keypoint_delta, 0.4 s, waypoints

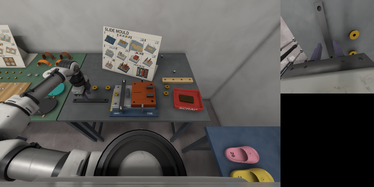R -323 567 390, -1 100 0, 0 0 100, 37. Base. Head 0 54. Camera 609, 0 81 58, 100 0 0

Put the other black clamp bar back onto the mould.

R501545500500500500500500500 E499500
